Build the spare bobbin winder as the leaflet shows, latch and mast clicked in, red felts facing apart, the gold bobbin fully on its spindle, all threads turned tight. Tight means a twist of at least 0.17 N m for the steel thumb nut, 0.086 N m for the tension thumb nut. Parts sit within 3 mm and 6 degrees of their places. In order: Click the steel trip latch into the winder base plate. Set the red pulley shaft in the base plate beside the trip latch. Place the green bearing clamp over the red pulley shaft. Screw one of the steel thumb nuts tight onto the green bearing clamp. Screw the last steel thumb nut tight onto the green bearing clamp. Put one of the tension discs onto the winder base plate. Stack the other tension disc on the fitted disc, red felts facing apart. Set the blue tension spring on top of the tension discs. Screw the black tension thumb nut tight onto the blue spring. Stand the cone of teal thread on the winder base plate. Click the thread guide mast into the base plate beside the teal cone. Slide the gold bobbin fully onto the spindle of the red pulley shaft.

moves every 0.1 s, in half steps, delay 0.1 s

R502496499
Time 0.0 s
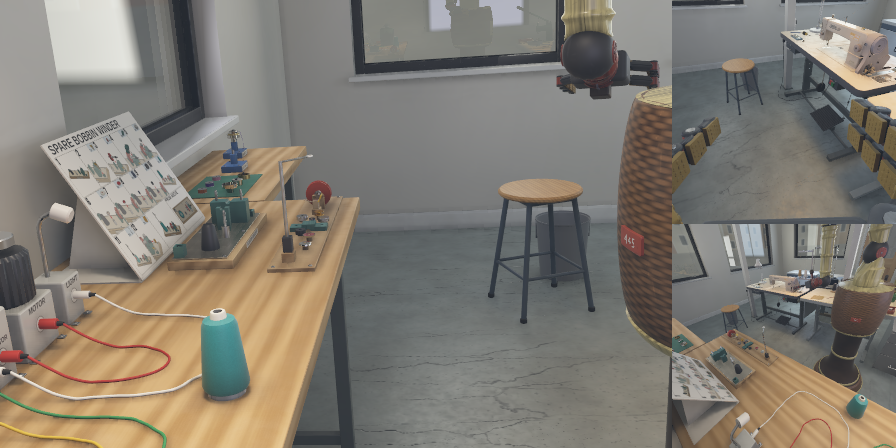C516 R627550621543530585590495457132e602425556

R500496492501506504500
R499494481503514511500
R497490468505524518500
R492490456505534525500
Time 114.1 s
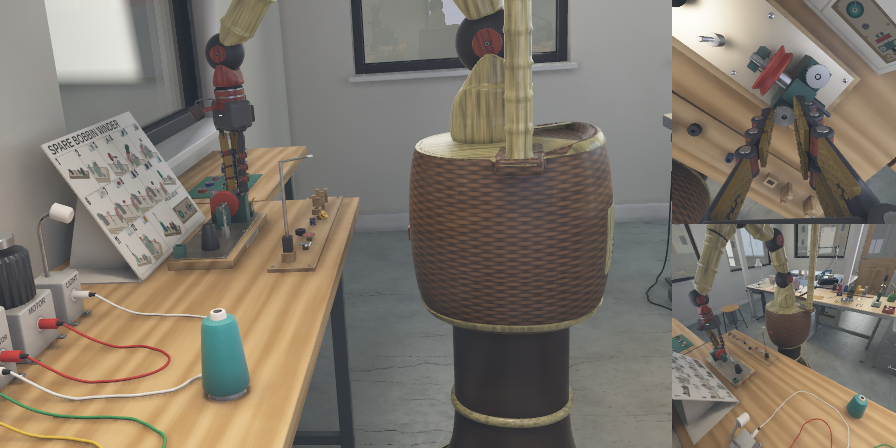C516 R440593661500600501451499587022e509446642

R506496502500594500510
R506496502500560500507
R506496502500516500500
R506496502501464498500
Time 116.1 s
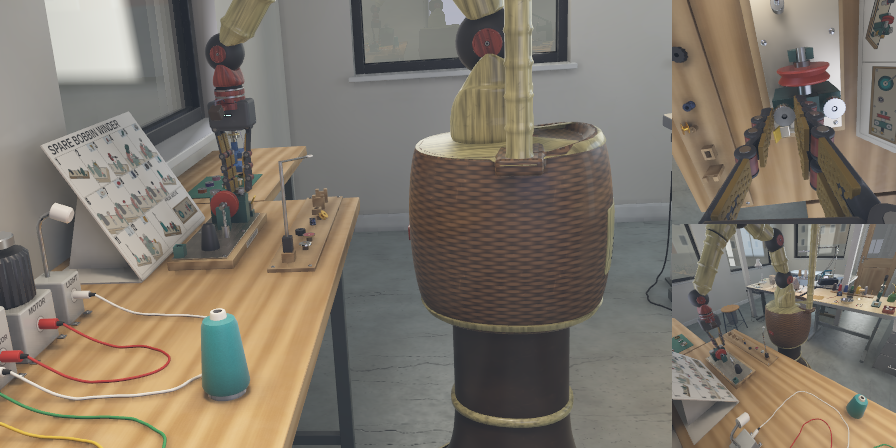C516 R441593661500600501405500531023e509446642

R504498501500600500500
R504498501502598501500
R506498502502598501500
R506498502501600502500
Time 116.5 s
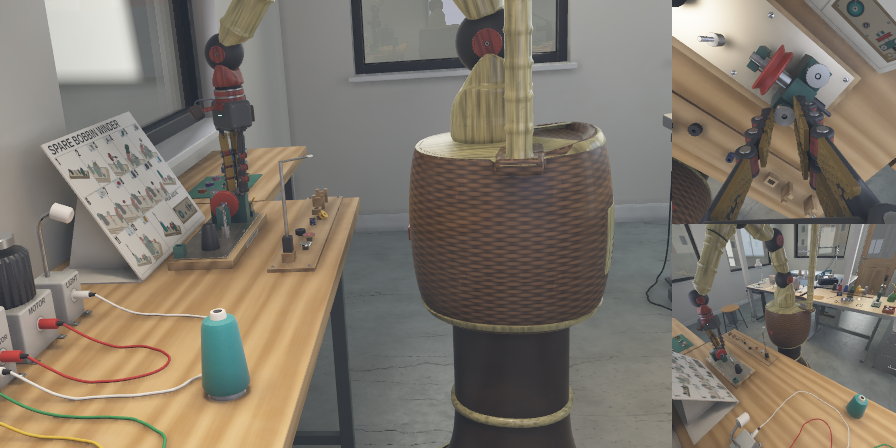C516 R441593661501600501452500588022e509446643

R506498502501594502510
R506498502500558500507
R506498502501514498500
R506498502501462498500
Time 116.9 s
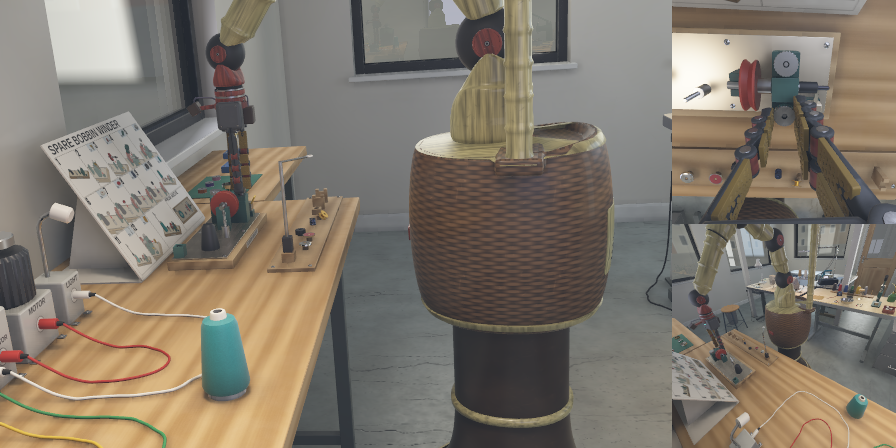C516 R440593661500600501504499600023e509446643

R504496501500420500500
R502496501500402500500
R502496501500398500500
R502498501501400498500
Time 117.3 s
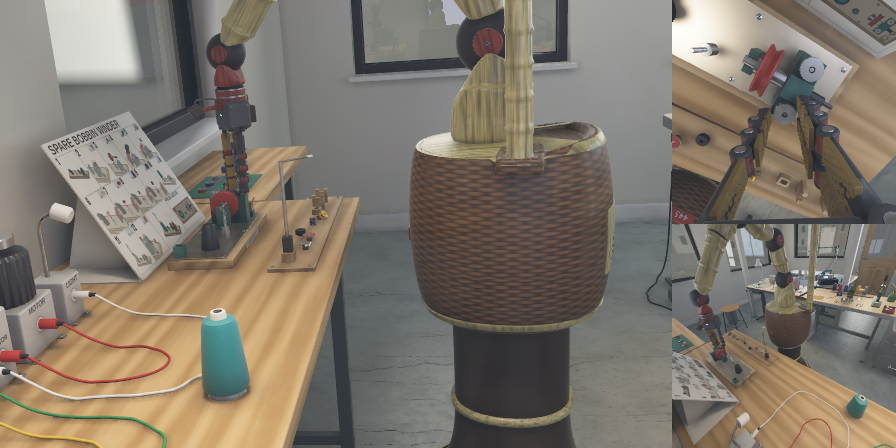C516 R441593661500600501448499585029e509446642

R501498502501400498500
R501496502498400499500
R502496501498400499500
R504496501500400500500
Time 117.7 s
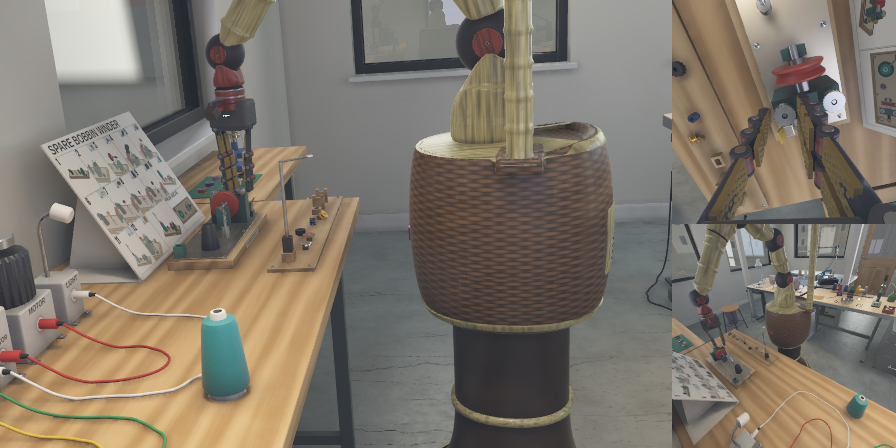C516 R441593661500600501403500525029e509446643

R504498501500408500485
R502496501500444500500
hold
R502496501500498500500
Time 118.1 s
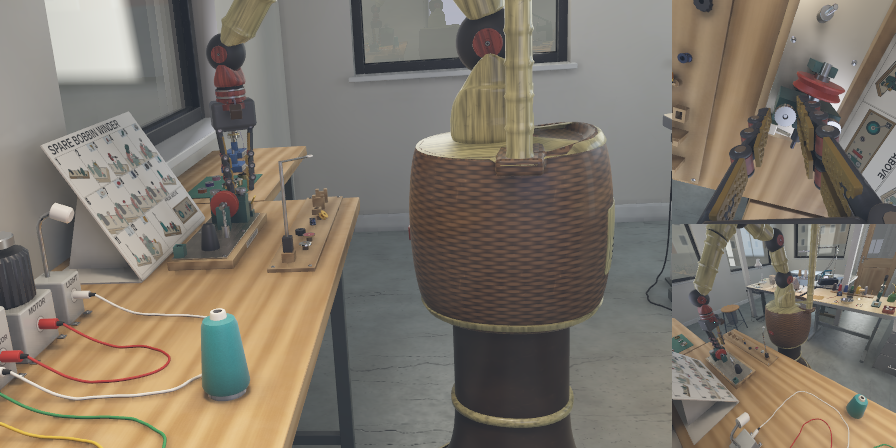C516 R441593661500600501404500472029e509446642

hold
R504498501
hold
hold
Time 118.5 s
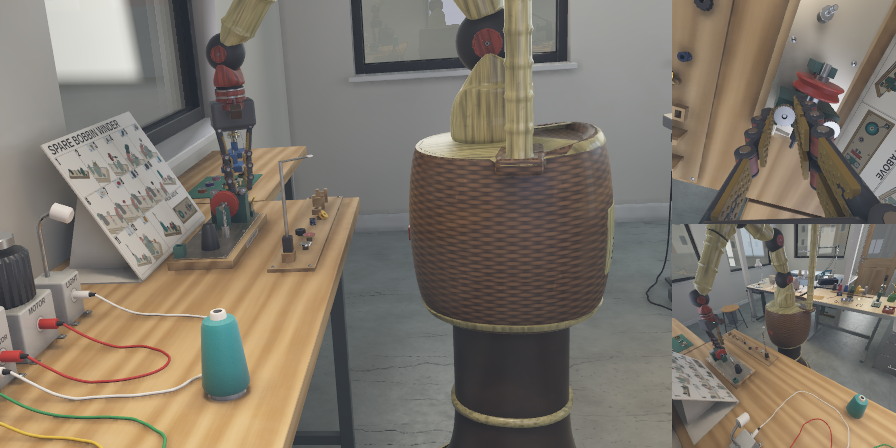C516 R441593661500600501404500472023e509446642

hold
R504498501500542500500
R504498501500584500500
R504498501500598500500
R504498501499600502500
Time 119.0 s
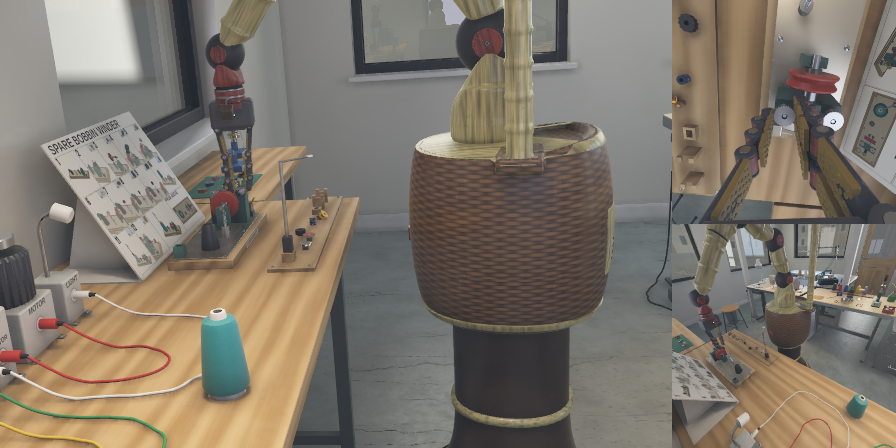C516 R441593661500600501400500503022e509446642

R504498501499600502500
R504498501500600500500
R504498501500600500500
R506498502502600501500
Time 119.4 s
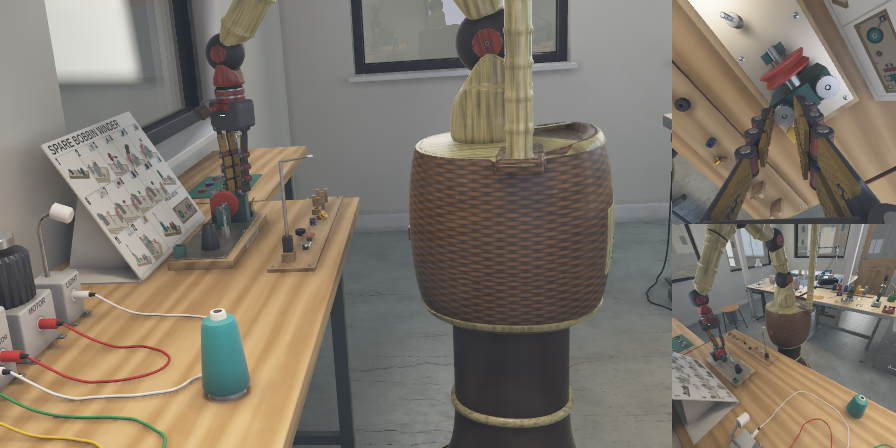C516 R441593661500600501429500570022e509446643

R506498502502600501500
R506498502500594500510
R506498502500560500507
R506498502500516500500
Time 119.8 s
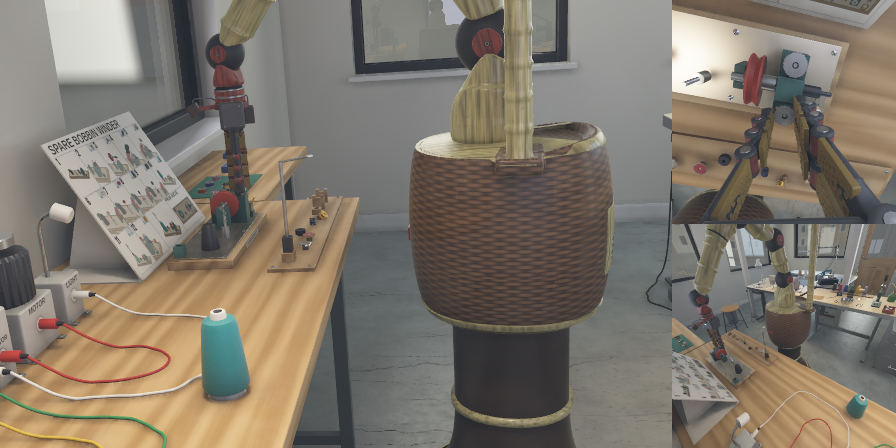C516 R441593661500600501495499600022e509446643

R506498502501462498500
R506498502501420498500
R501496502500402500500
R499496502500400500500
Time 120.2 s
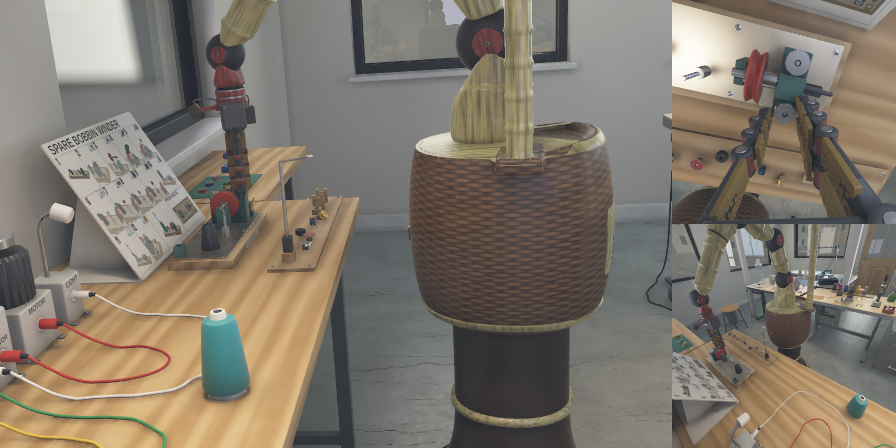C516 R441593661501600501474499597029e509446643

R502496501500400500500
R502498501500400500500
R502498501499400498500
R502496501499400498500
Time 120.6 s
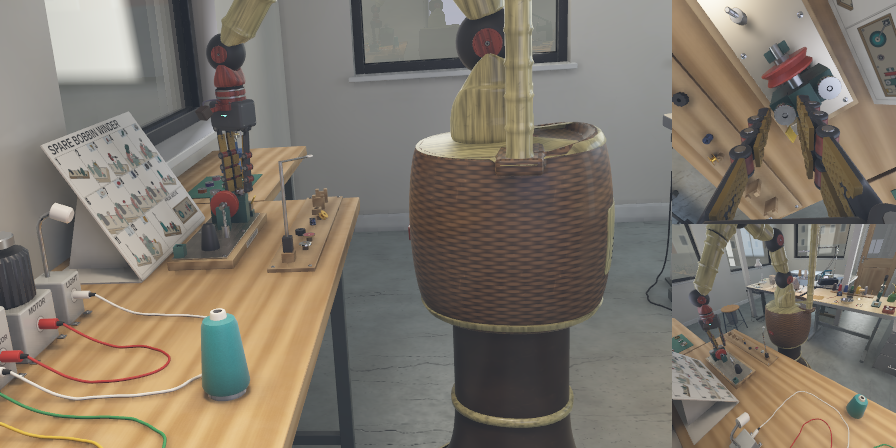C516 R441593661500600501414499552029e509446642

R501496502500400500500
R503496503500406500484
R504496501500442500500
R502496501500488500500
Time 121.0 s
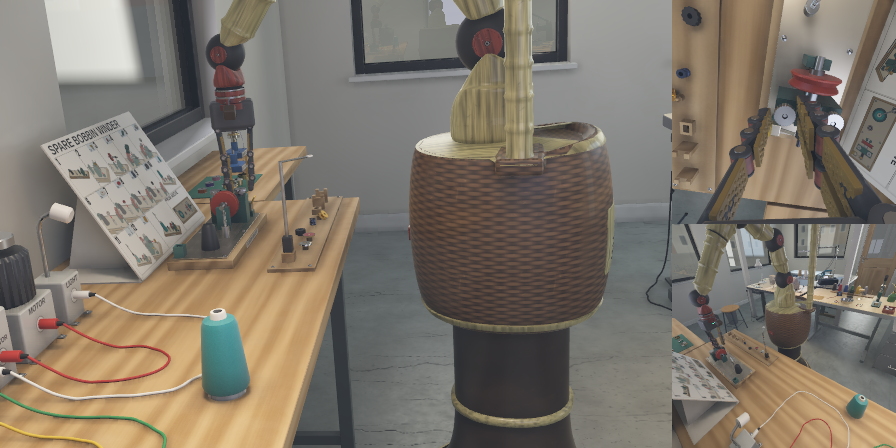C516 R441593661500600501402501480029e509446642

R502498501500542500500
R502498501500580500500
R506498502499598502500
R506498502499600502500
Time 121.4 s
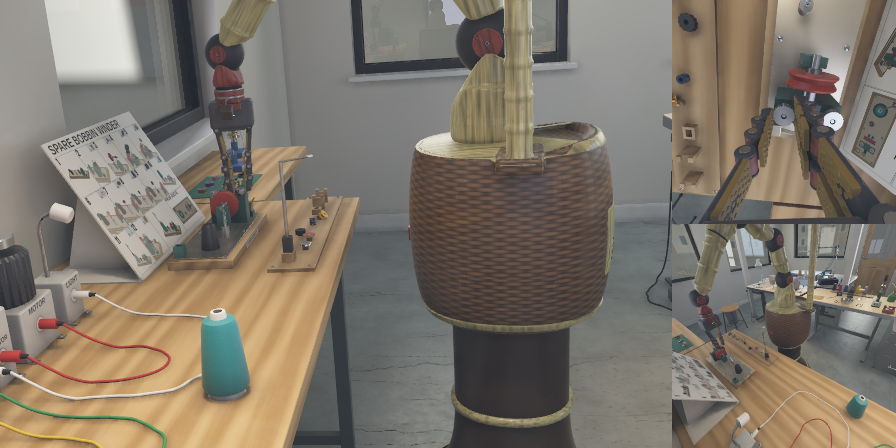C516 R441593661500600501400500502023e509446642

R506498502500600500500
R506498502500600500500
R506498502500600500500
R506498502500600500500
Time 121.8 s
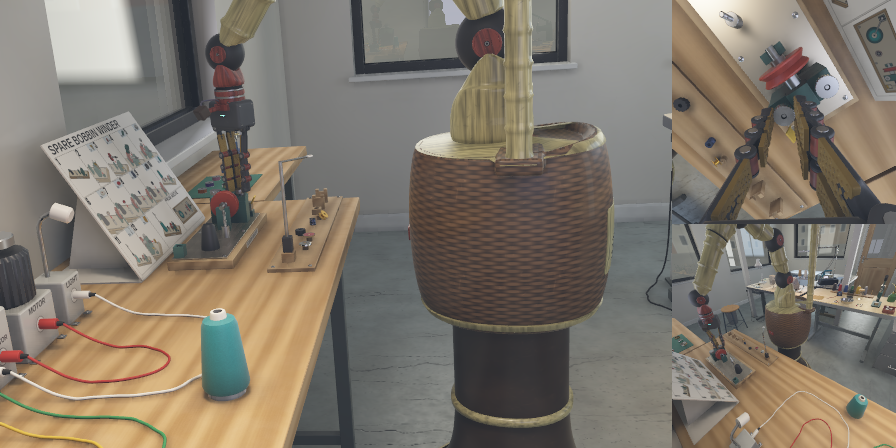C516 R440593661500600501429499570022e509446643

R506498502500600500500
R506498502502594501510
R506498502502560501507
R506498502500516500500
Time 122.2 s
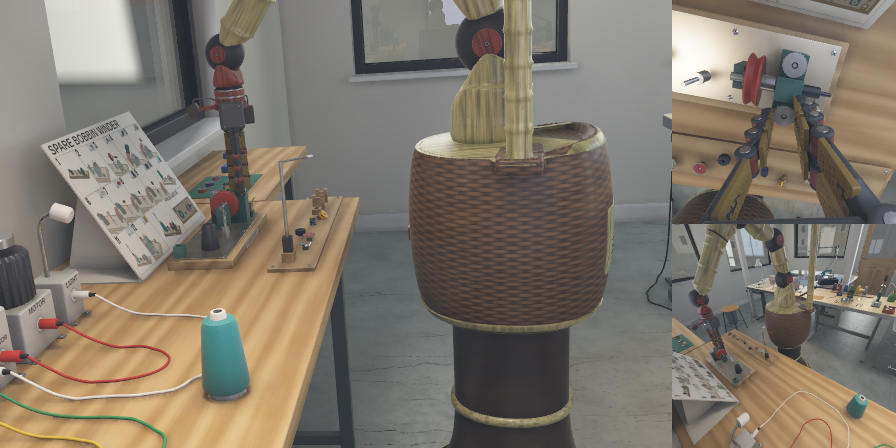C516 R440593661500600501495499600022e509446643

R506498502500462500500
R502498501500420500500
R500496500501402498500
R502496501501400498500
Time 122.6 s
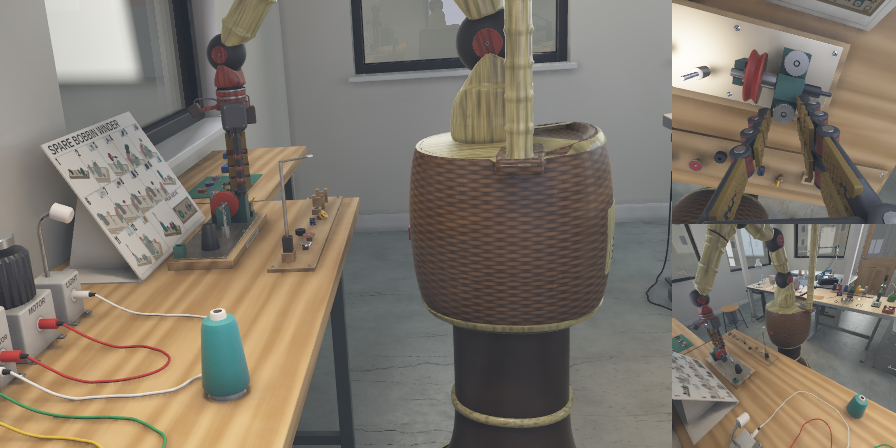C516 R441593661500600501474499596029e509446643

R502496501498400499500
R502498501498400499500
R503498503500400500500
R504496501500400500500
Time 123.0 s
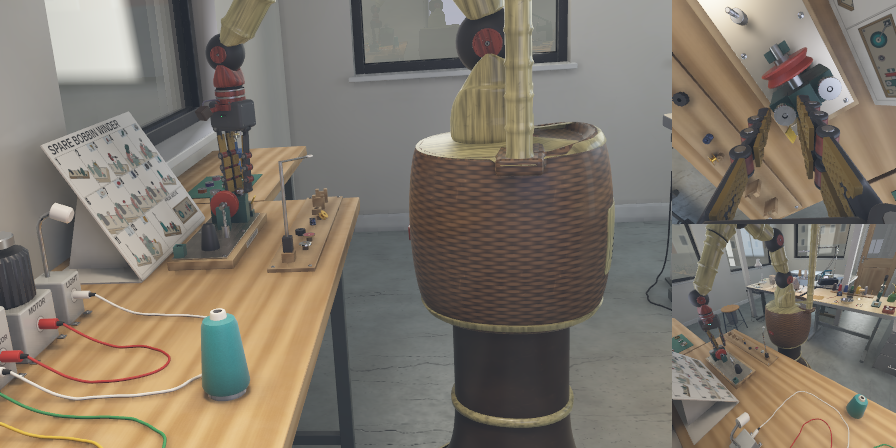C516 R441593661500600501414500551029e509446643

R502496501500400500500
R502496501501408498484
R502498501501444498500
hold
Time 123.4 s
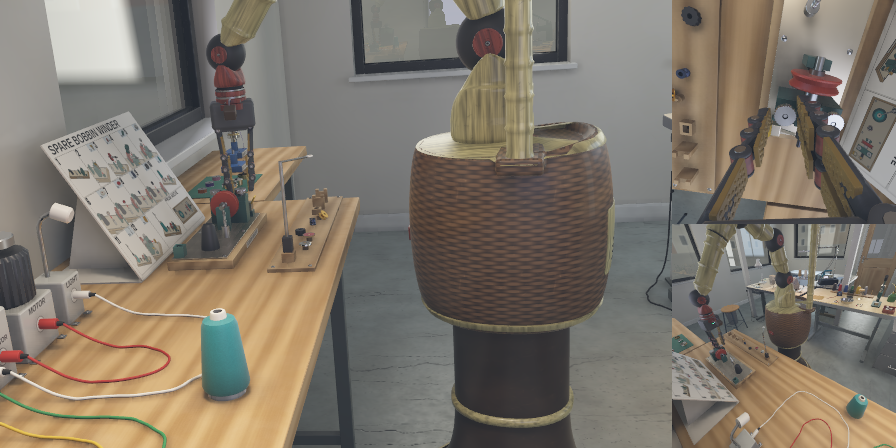C516 R441593661500600501402501480030e509446642

hold
hold
hold
hold
